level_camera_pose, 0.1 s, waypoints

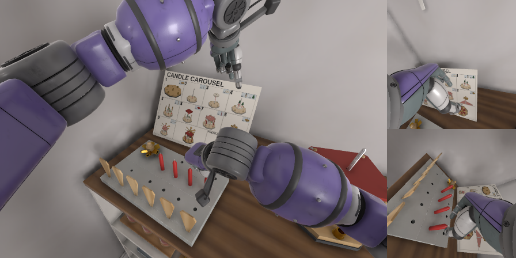R 31 390 319, 25 94 23, -68 0 74, 14, tips 15 26 124, 15 68 125, 6 44 74, -10 40 66. L 115 174 474, 32 95 4, 11 1 -99, 32, tips 15 -15 124, 15 -80 126, 6 -44 74, -10 -40 66. Base. Head 9 36. Camera 1315, 0 59 81, 100 0 0
R508597330525594523432500574014t500500500i500500500m500500500r500500500 L529544368532595504511501401032t500500500i500500500m500500500r500500500 B500500500 E500500

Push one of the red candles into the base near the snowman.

R509605331525594523432500574015i500501500 Lm500500499r500500499 E501500
